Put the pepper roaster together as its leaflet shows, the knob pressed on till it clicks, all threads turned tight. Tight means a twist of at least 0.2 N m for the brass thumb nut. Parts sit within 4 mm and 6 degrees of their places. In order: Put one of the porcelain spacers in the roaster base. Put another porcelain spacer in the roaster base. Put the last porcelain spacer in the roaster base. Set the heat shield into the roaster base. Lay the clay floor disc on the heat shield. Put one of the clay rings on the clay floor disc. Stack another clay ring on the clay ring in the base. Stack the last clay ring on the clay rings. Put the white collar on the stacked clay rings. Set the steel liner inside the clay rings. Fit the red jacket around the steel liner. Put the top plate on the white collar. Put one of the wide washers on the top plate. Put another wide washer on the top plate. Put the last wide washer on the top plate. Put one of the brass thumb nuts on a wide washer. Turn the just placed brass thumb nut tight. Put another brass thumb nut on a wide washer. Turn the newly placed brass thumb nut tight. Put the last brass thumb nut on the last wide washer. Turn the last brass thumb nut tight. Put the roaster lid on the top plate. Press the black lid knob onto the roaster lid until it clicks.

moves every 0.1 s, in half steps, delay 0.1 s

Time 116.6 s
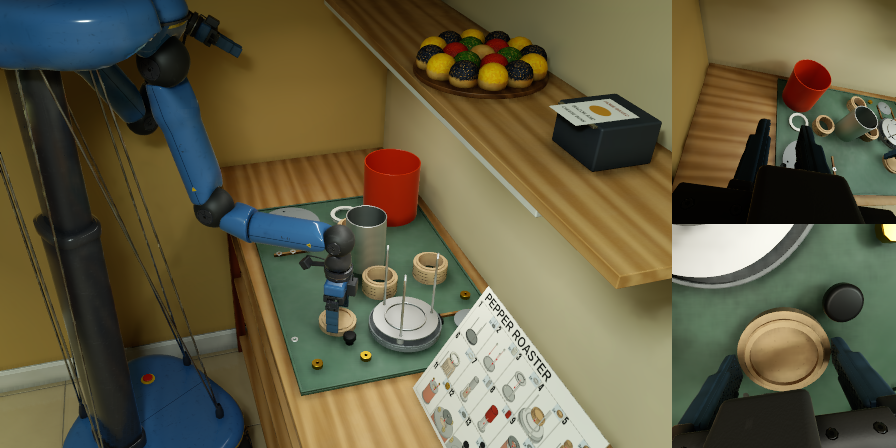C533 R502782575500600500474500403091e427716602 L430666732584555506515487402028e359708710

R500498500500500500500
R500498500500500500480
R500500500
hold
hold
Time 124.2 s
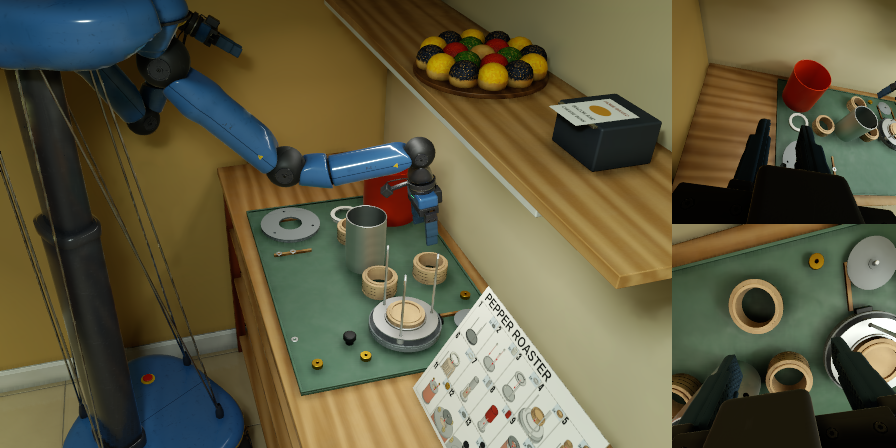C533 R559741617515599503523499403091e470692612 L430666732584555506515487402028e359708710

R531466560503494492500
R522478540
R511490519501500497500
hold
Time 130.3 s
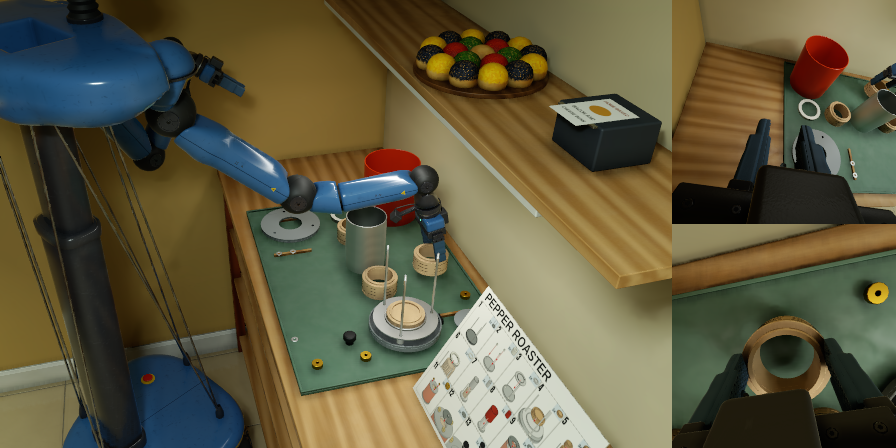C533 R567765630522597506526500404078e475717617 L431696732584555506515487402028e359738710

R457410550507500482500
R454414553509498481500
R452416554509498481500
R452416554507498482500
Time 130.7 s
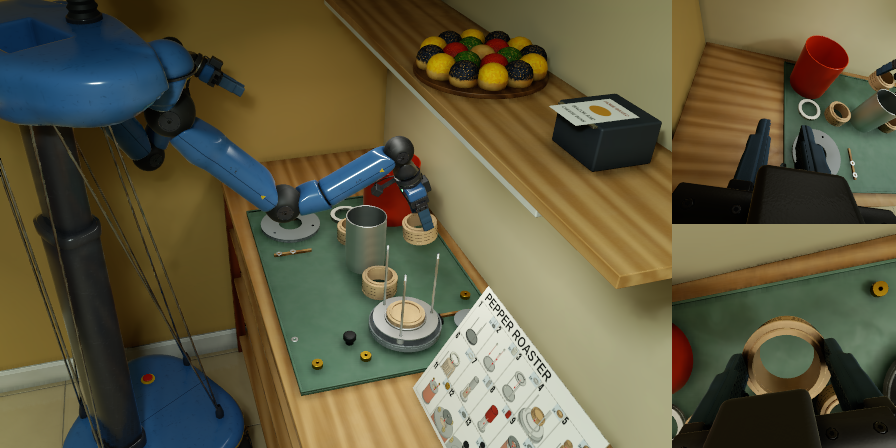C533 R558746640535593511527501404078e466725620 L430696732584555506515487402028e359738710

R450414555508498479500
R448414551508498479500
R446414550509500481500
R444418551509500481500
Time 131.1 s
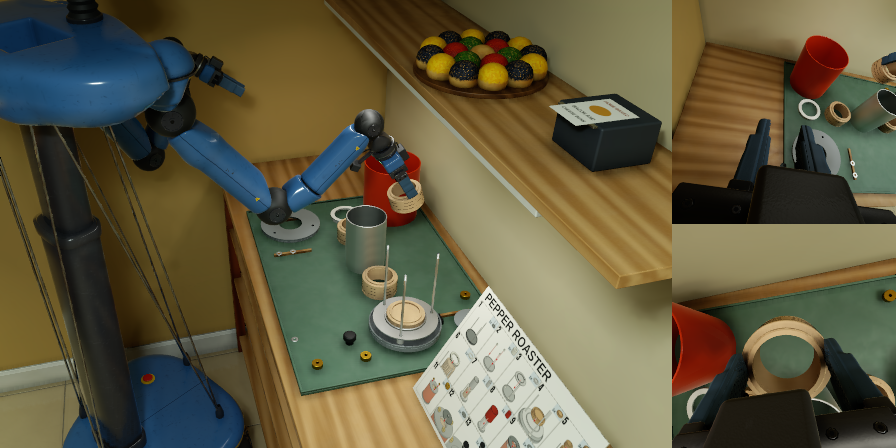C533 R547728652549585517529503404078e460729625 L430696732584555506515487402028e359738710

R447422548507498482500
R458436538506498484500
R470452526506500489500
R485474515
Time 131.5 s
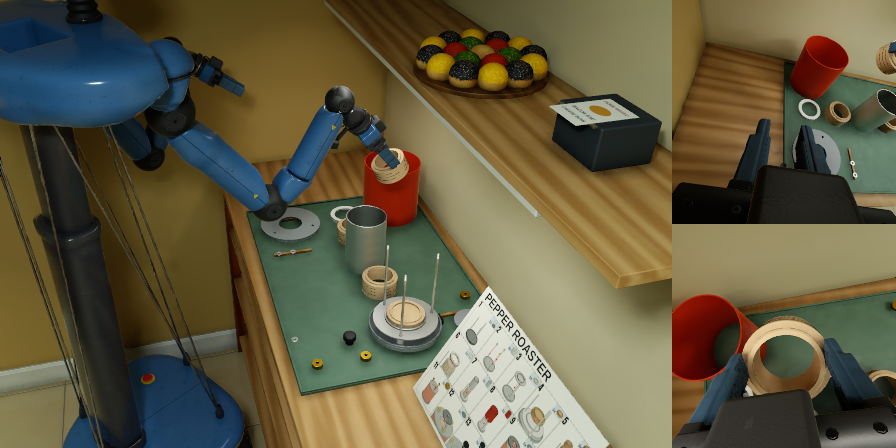C533 R536712662560577522530504405078e456730630 L430696732584555506515487402028e359738710

R495490504
hold
hold
B500500499
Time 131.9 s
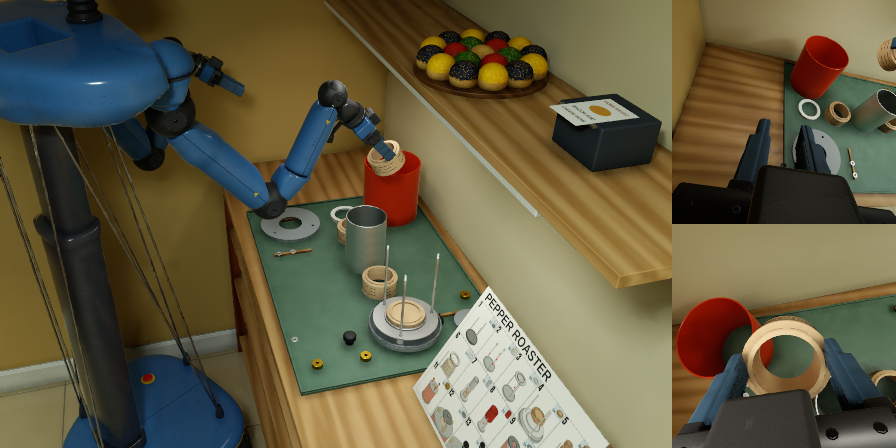C533 R534709664561576523530505405078e456730632 L430696732584555506515487402028e359738710

B500501493
B499503480
B498506466
B497508453
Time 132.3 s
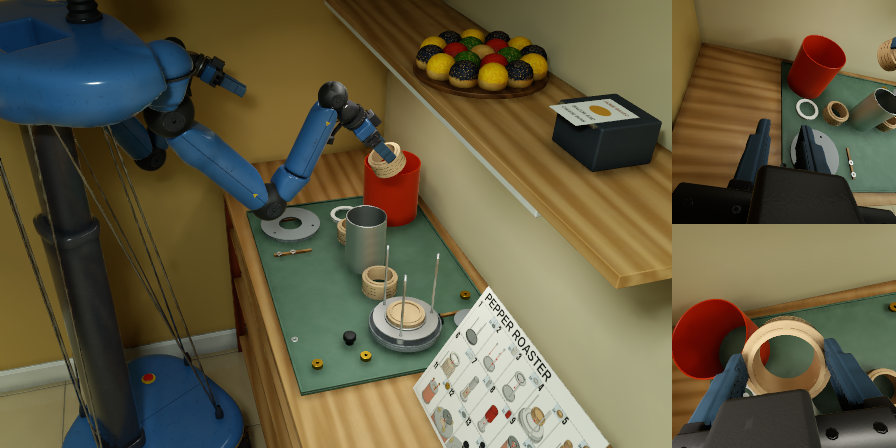C533 R534709660562576521527505404078e456730629 L432696730584555503513487402028e361738710

B497509443
B497510435
B497510431
B497511429
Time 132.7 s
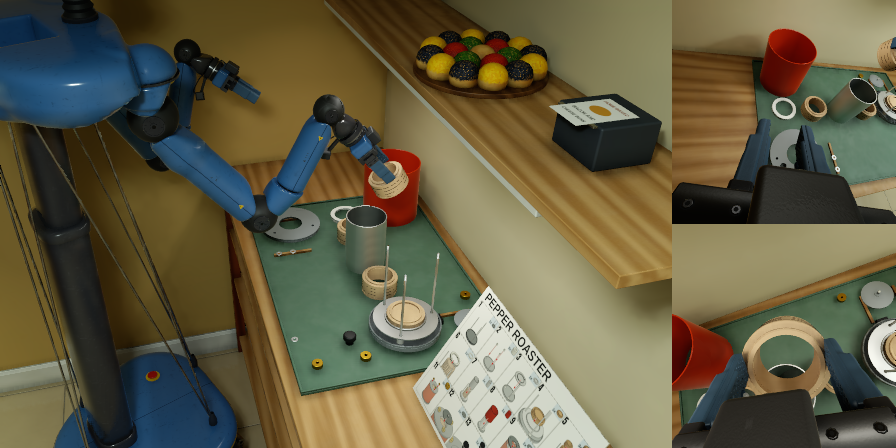C533 R533709630565576510511505401078e450730613 L445696717583555489496487401028e370738709

R498498501499500498500 B497511429
B497511433
B498509441
R498496501 B498507451
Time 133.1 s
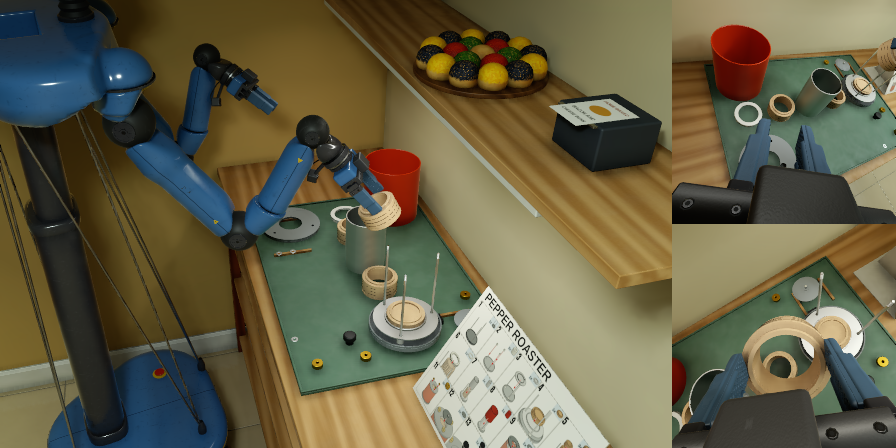C533 R524709593566575496489504401078e440730595 L457696698579555472475487404028e382738706

B498505462
B499504476
B500502489
hold
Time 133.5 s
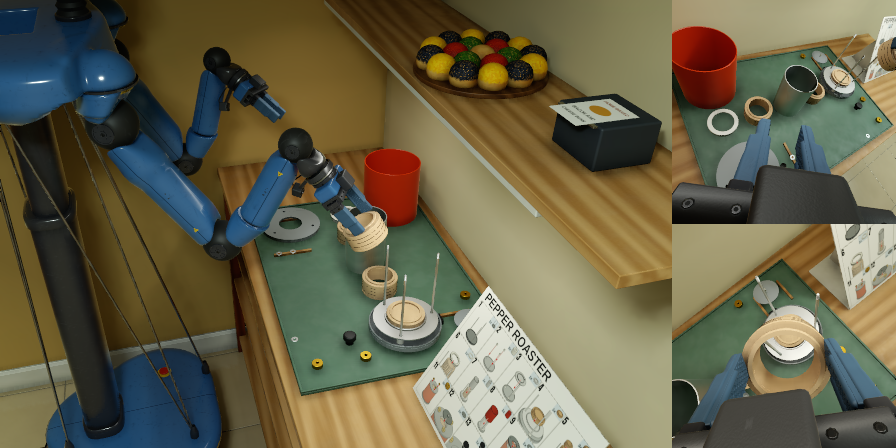C533 R516709574565575488477504403078e433730586 L462696686575555462463487408028e389738703

hold
hold
hold
R523500497496502506500
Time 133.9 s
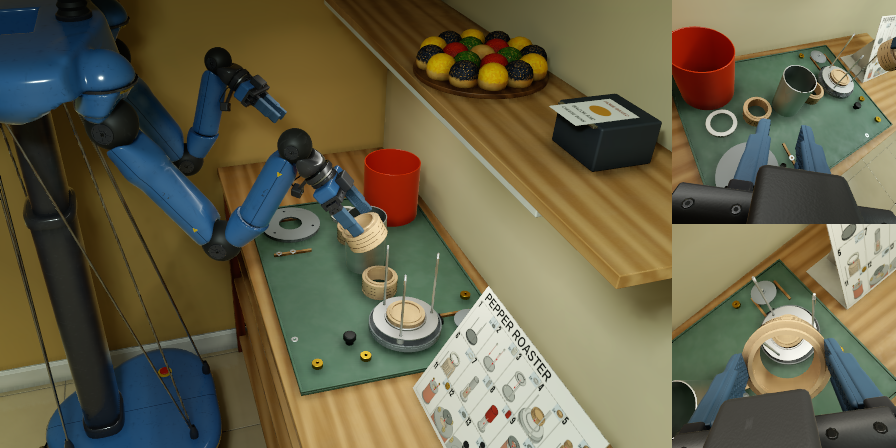C533 R516709574565575488477504403078e432730586 L462696686575555462463487408028e389738703

R550504493494504516500
R571506492491506524500
R583506494489508529500
R582508496490508531500
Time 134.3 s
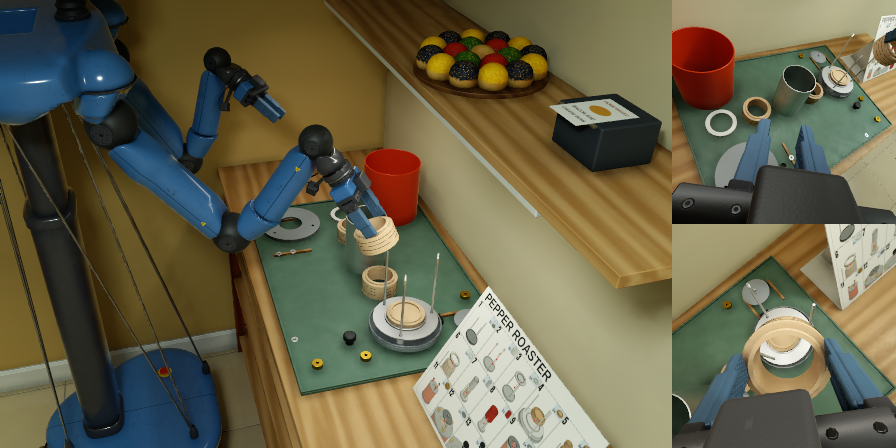C533 R525710572555581483474497404078e441723587 L462696685575554462463487408028e389738703

R575512495490508531500
R559524500493506527500
R541538504497504523500
R524562505501504517500
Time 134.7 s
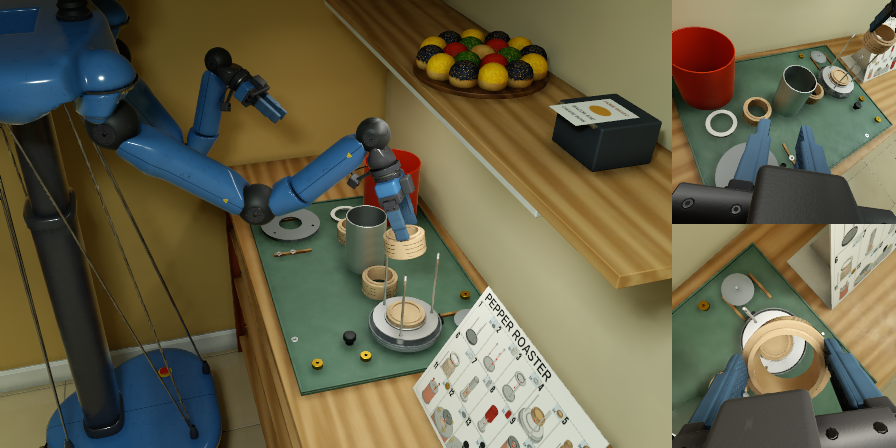C533 R542714572533591474471484406078e455705589 L462696685575555462463487408028e389738703

R511582504504502514500
R503598503509498509500
R502604499514498507500
R501604497518498505500
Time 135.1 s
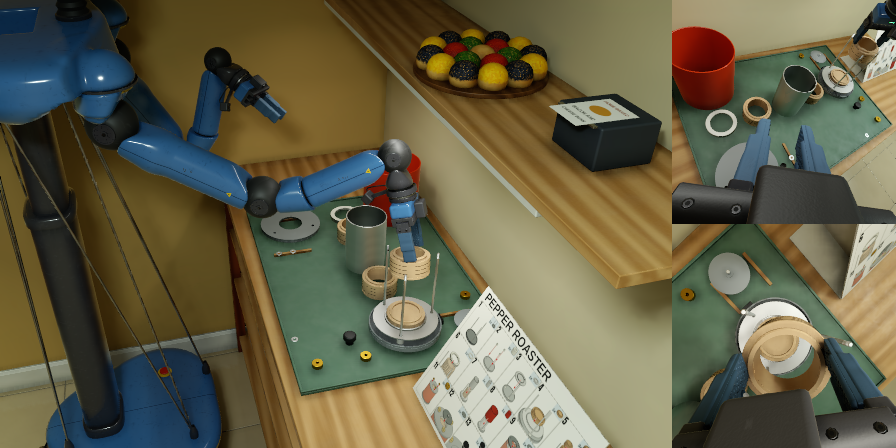C533 R546731572523594476472483406078e457702589 L462696686575555462463487408028e389738703

R498598496519498503500
R496580495518498501500
R497558493517498499500
R498530495
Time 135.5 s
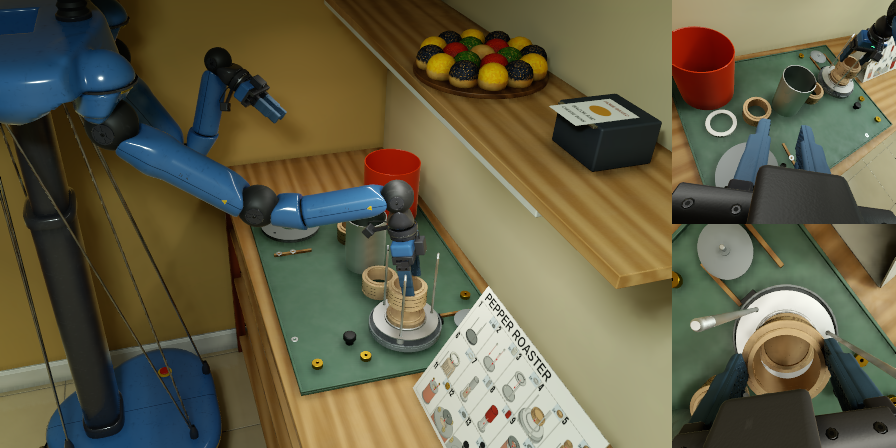C533 R546753571520597490473495404078e455705585 L462696685575555462463487408028e389738703

hold
R498496501502500499500
hold
hold
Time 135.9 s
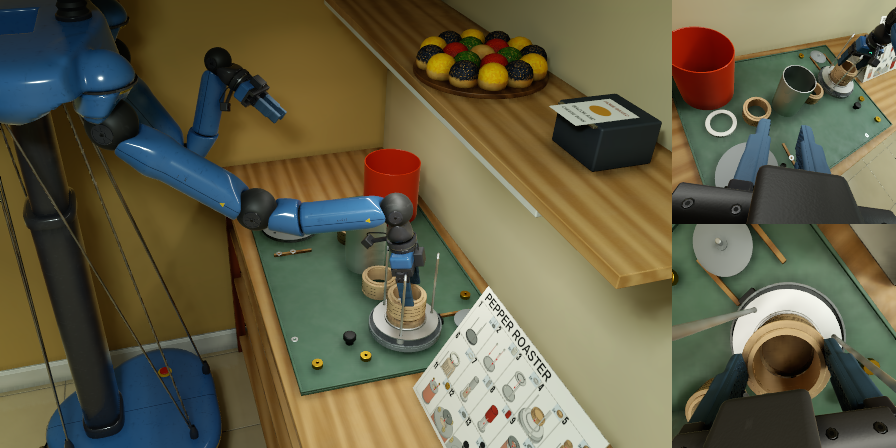C533 R546757571521598494474500403078e454706583 L462696685575555462463487408028e389738703

hold
R500502500498500501500
R500508500
R500508500
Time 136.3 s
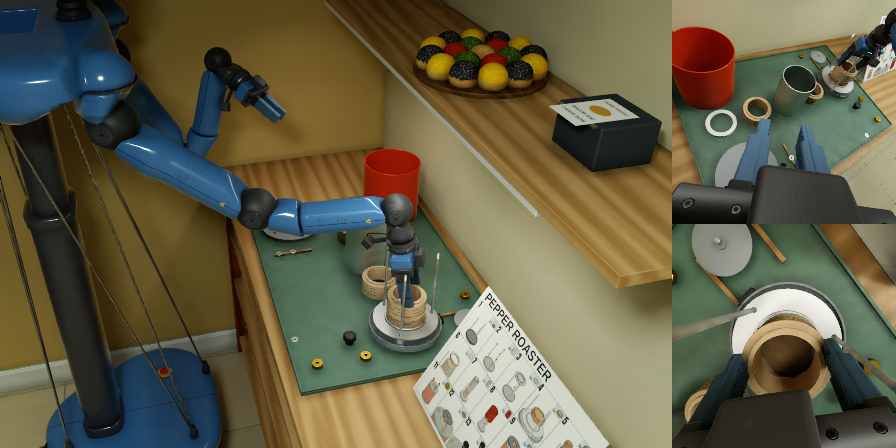C533 R546758571521598494474500403078e454706583 L462696685575555462463487408028e389738703

R499506498
R499506498
R498504501
R498502501
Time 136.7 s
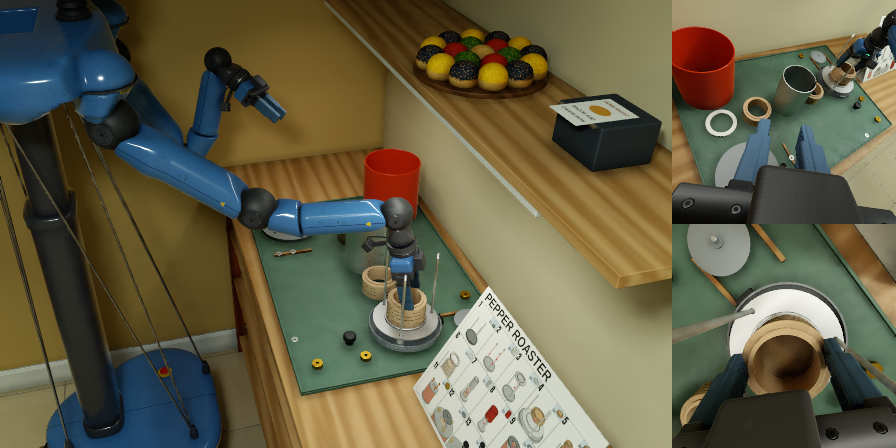C533 R546760570521598494474500403078e454706583 L462696685575555462463487408028e389738703

hold
R500502500
hold
hold
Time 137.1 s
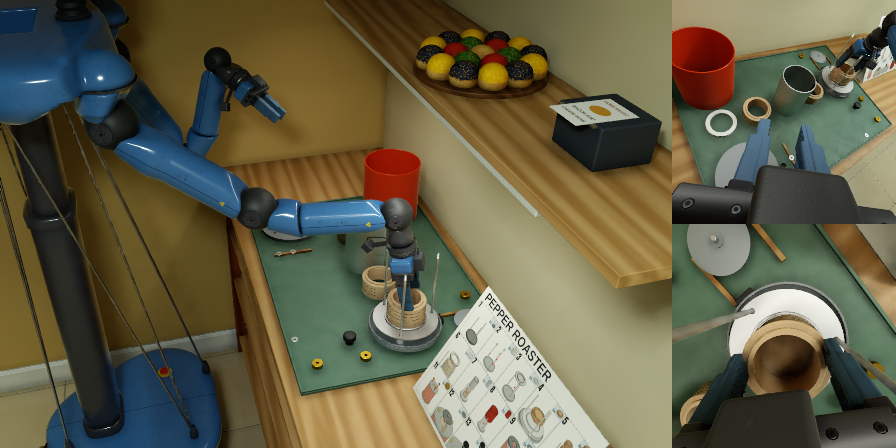C533 R546760570521598494474500403078e454706583 L462696685575554462463487408028e389738703

hold
R500498500
hold
hold
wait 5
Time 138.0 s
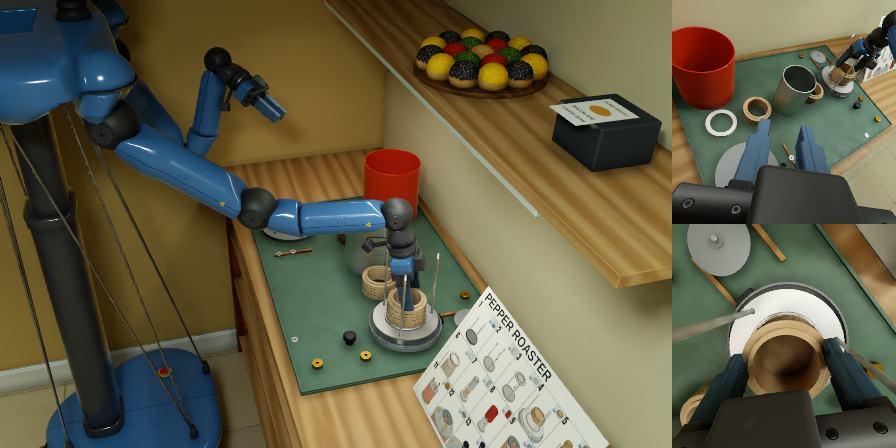C533 R546760570521598494474500403078e454706583 L462696685575555462463487408028e389738703

R500498500500500500510
R500498500500500500508
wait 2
R498498501
R500484504
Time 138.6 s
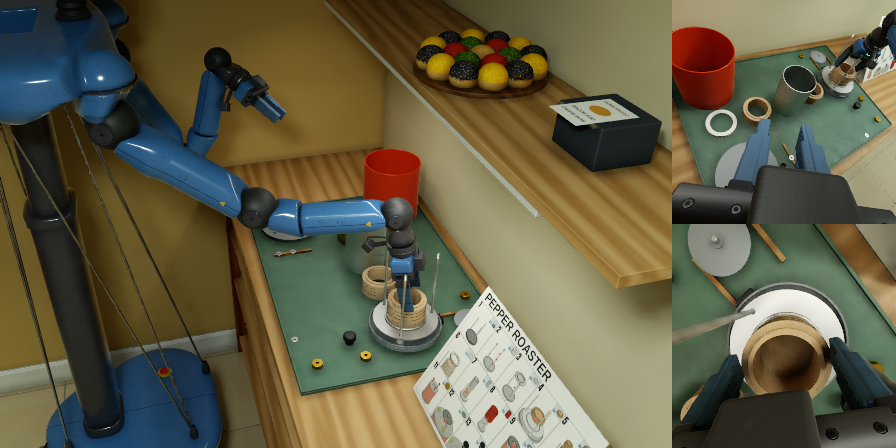C533 R546760570521598494474500403086e455705583 L462696685575555462463487408028e389738703

R501466513
R506454537499498503500
R506452563
R504454583499498503500
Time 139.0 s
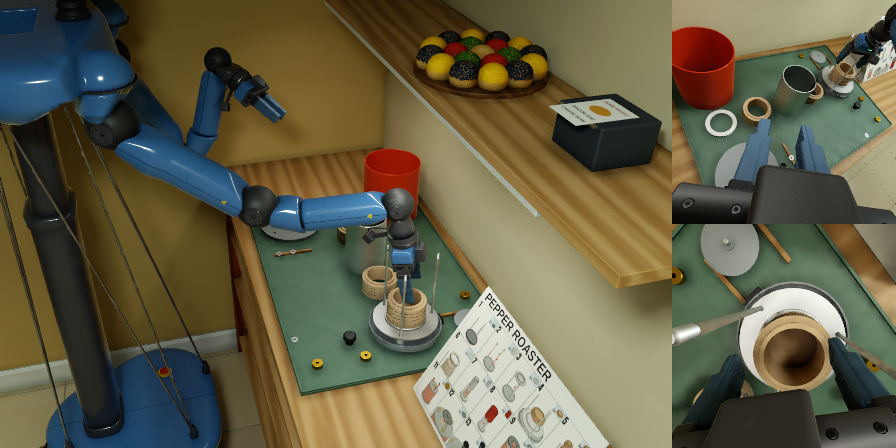C533 R547754574520598494474499403086e456704585 L462696685575555462463487408028e389738703

R497462597499500503505
R488468602499500503500
R478474602
R470482599
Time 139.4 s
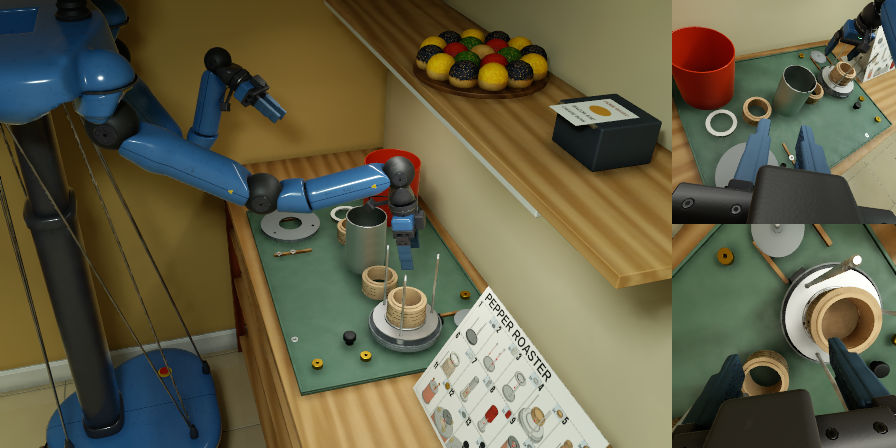C533 R546745595518598493475498403086e457702595 L462696686575555462463487408028e389738703

R466484601
R463486600
R461486600500502500500
R461490599
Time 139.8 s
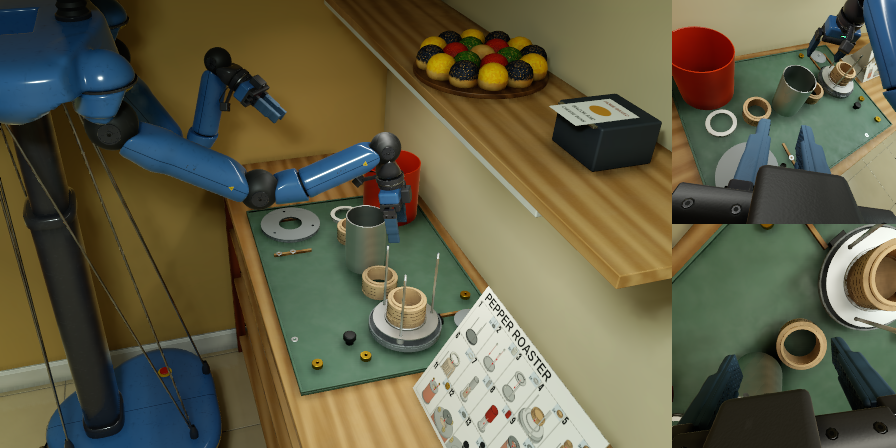C533 R539741617518598493475498403091e453706607 L462696685575555462463487408028e389738703

R461492599
R461496599498500501500
R459498599
R459498599
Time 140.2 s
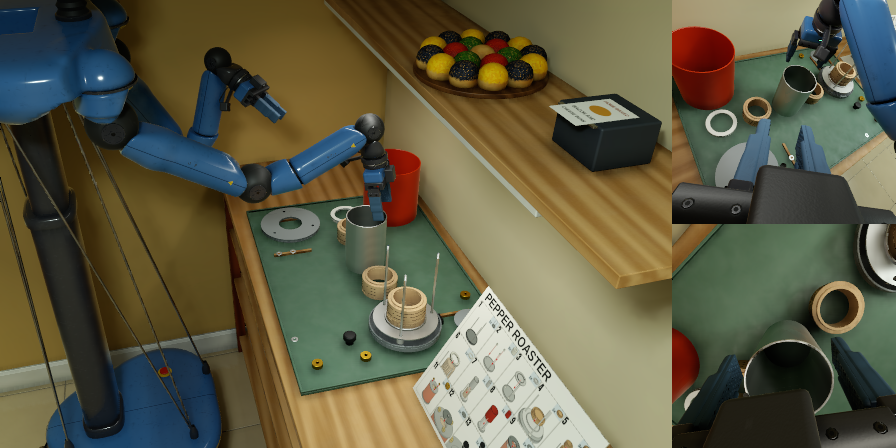C533 R530740640518598492474497403091e449708618 L462696685575555462463487408028e389738703

R459502599
R459508595500502500500
R460514588
R469528568502500499500
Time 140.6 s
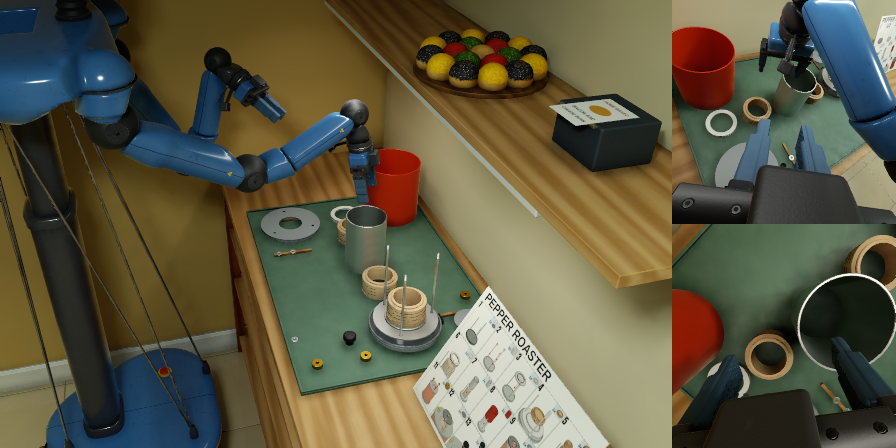C533 R521741661518598492473497404091e444707629 L462696686575555462463487408028e389738703

R477544547
R484566523504498498500
R489580505
R495574494
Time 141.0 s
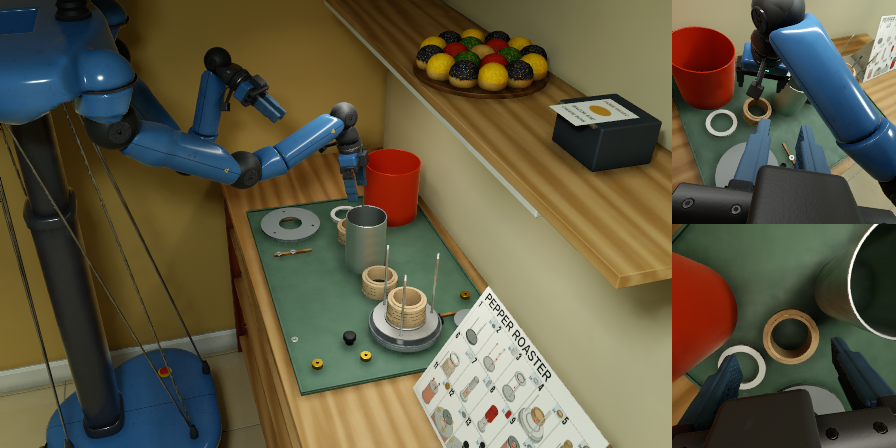C533 R516750673519598493474498404091e440710634 L462696686575555462463487408028e389738703

R498556490502500499500
R500530491
hold
R500498500
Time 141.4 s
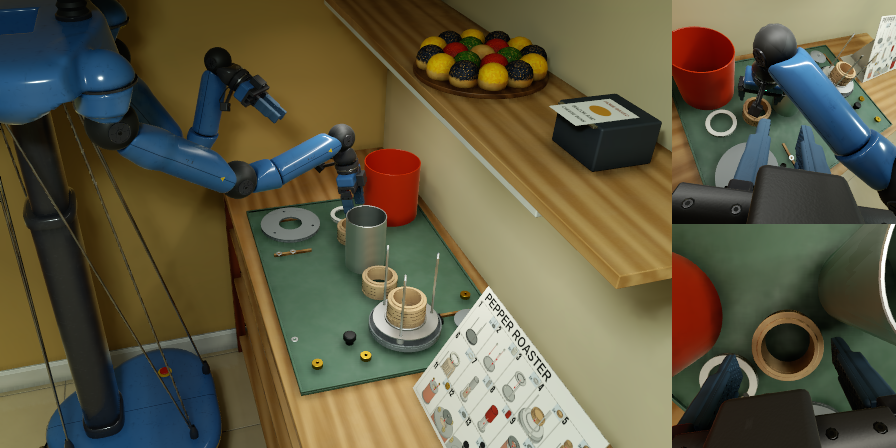C533 R515763671519598494474499403091e437714631 L462696685575555462463487408028e389738703

hold
R500500500
R502512499502498499500
R504526498
R503536497
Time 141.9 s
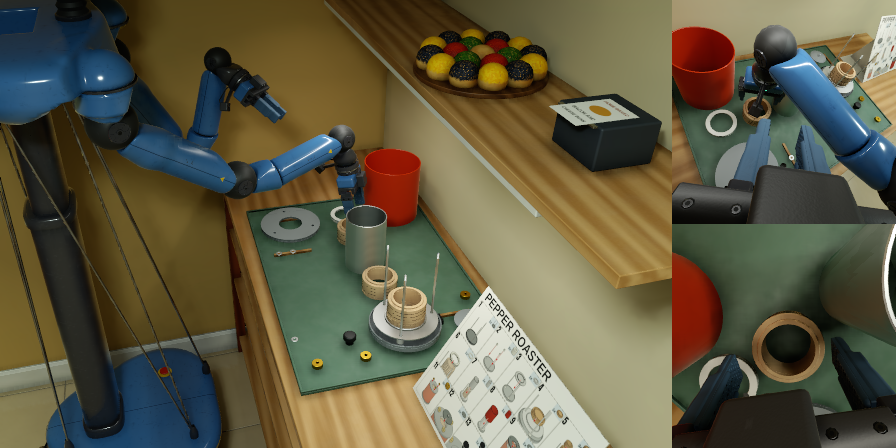C533 R515764671520598495475500403091e437715631 L462696686575555462463487408028e389738703

R503538497502500499500
R501534497
R500526500
R500512500
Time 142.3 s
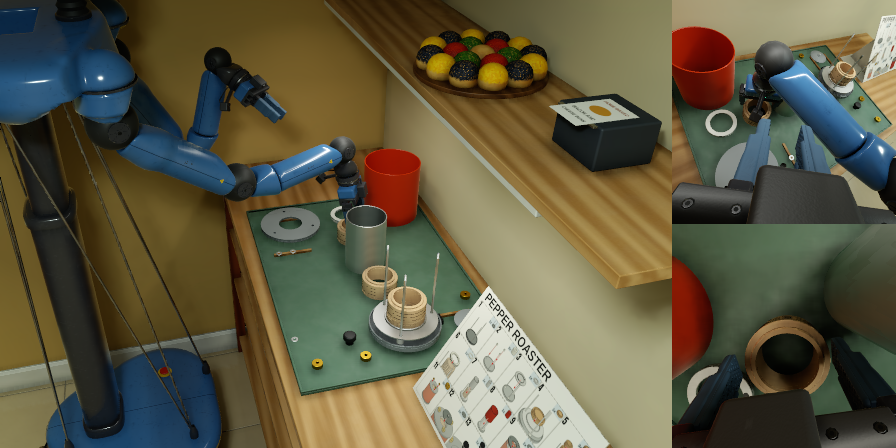C533 R516772670520598495475501403091e437715630 L462696685575555462463487408028e389738703

hold
hold
R498500501500500500480
hold
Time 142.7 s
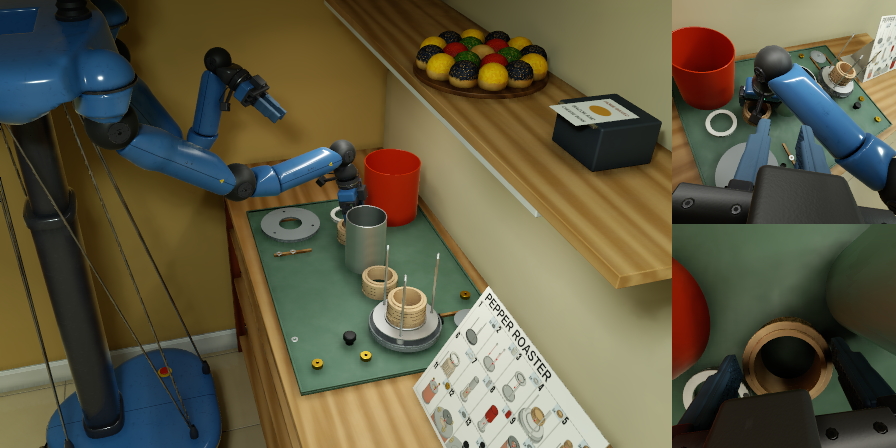C533 R516774671520598495475501403091e437715630 L462696686575555462463487408028e389738703

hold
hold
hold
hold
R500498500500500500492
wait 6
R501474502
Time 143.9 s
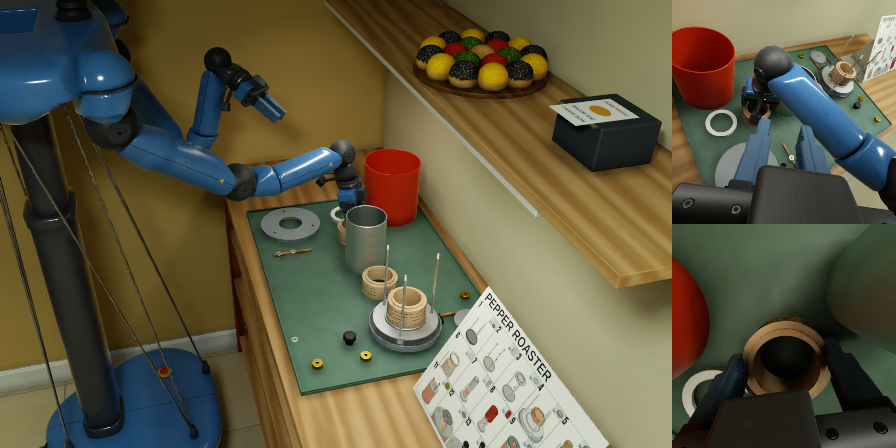C533 R516774671520598495475501403078e437715630 L462696685575555462463487408028e389738703

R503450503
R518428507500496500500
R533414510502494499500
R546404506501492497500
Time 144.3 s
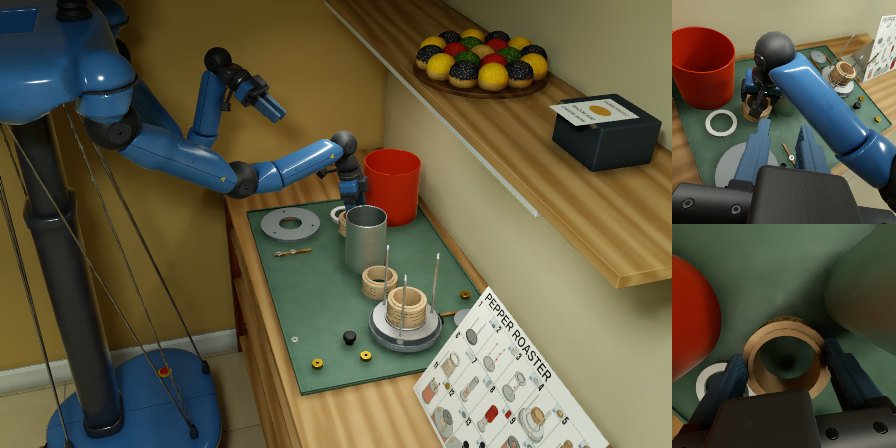C533 R518765671520598495476500403078e439713631 L462696686575555462463487408028e389738703

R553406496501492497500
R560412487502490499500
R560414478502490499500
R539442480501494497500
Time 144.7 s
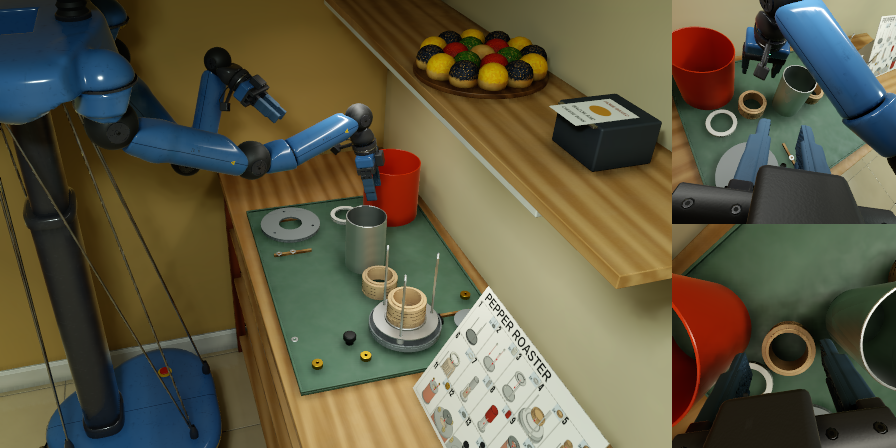C533 R530744671522598498483502402070e448699633 L462696686575554462463487408028e389738703

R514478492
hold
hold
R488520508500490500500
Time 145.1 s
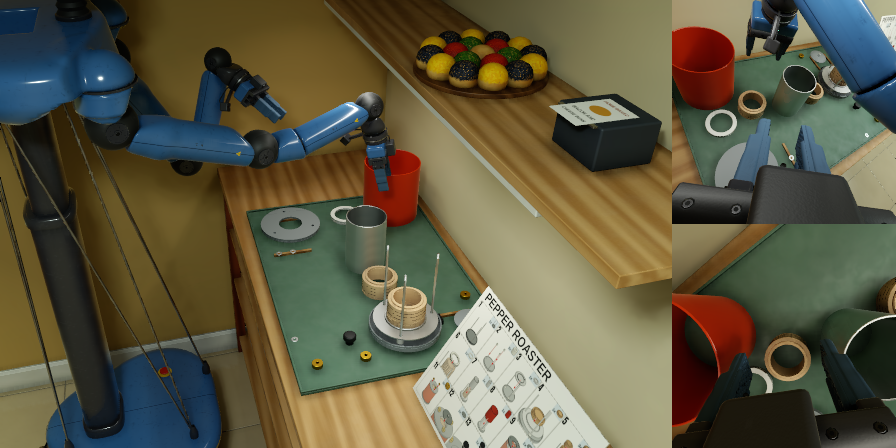C533 R535737668523597499485503401070e452692632 L462696685575555462463487408028e389738703

R479544512498480501520
R470562516496474502500
R465570520498468501500
R464574523498466501500
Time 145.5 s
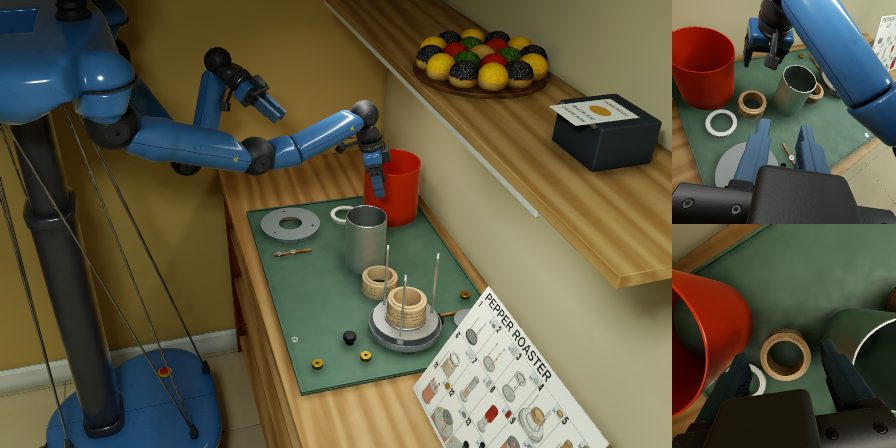C533 R531745671522598501498501400074e449699632 L462696685575555462463487408028e389738703

R466572522498468501500
R472560517498474501500
R482542513500482500500
R491522509500490500500
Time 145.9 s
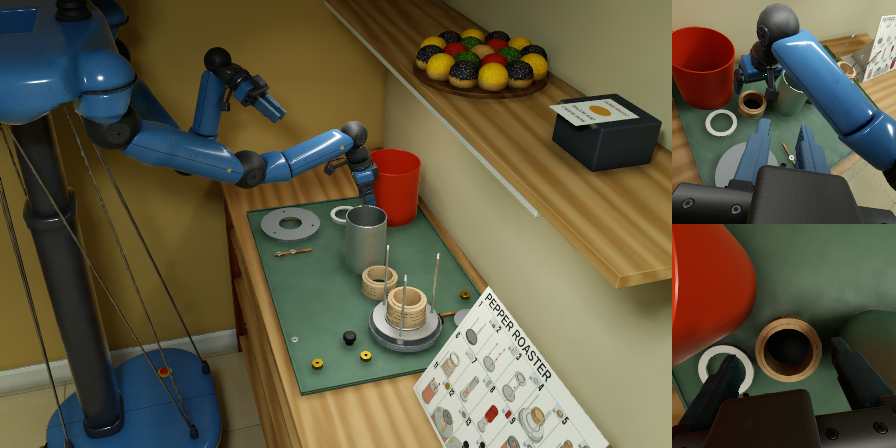C533 R524761675521598504522500402090e443707631 L462696686575555462463487408028e389738703

hold
hold
hold
R502520495501500502500
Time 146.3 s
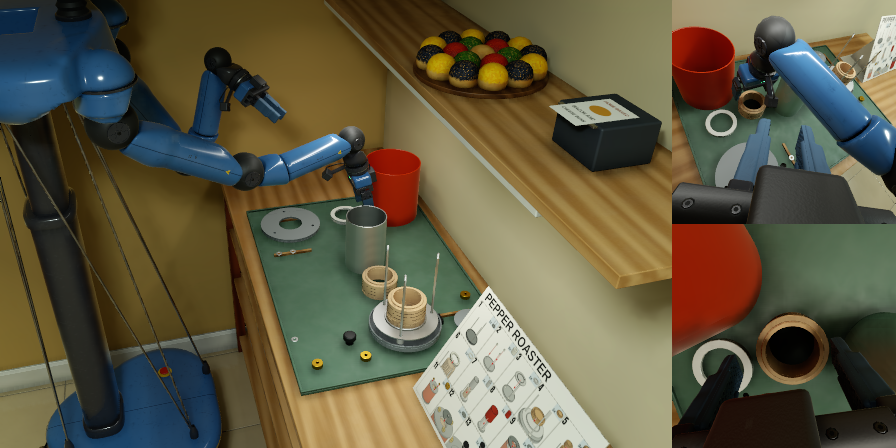C533 R522764676521598505526500403090e442708632 L462696685575555462463487408028e389738703

R504542489
R504548489
R502540495
R502522499
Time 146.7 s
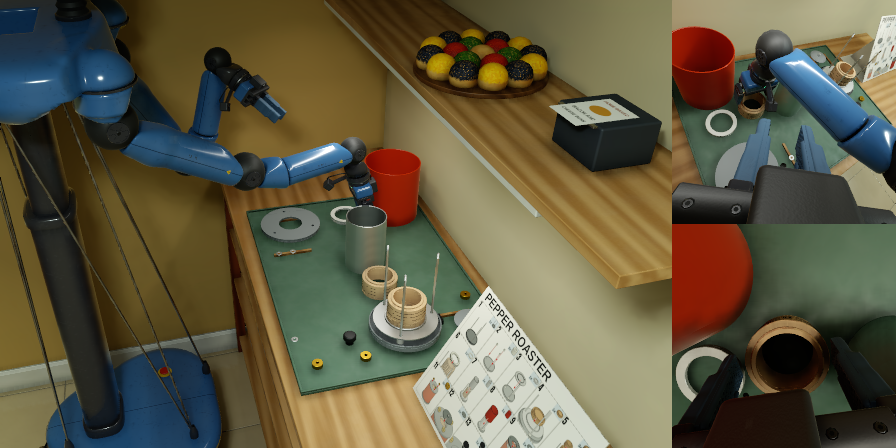C533 R523772675519598505526500403090e443708631 L462696685575555462463487408028e389738703

R500506500
hold
R497498499500500500480
R500498500
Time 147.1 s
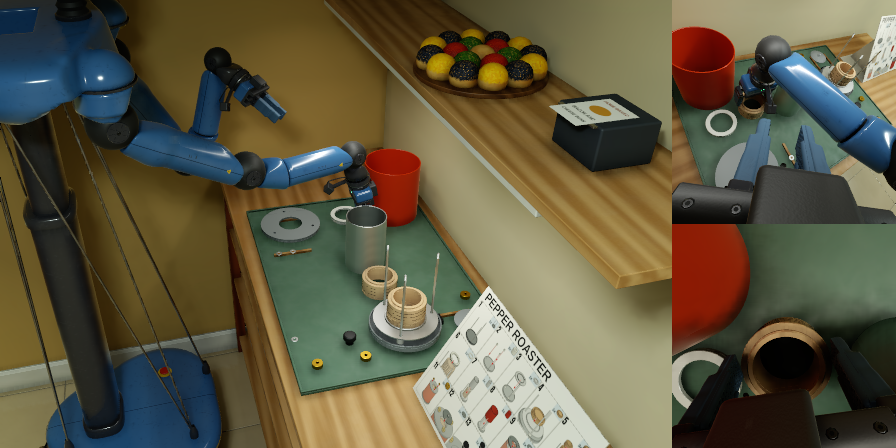C533 R523774675520598505526500403090e443707631 L462696686575555462463487408028e389738703

hold
hold
hold
hold
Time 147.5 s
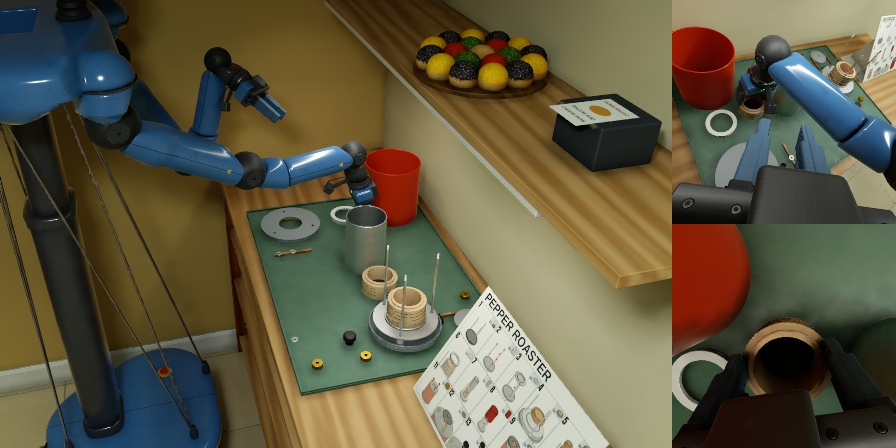C533 R523774675520598506526500403079e443707631 L462696685575555462463487408028e389738703

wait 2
R500476500
R504450498
R515424493502500499500
R525408487
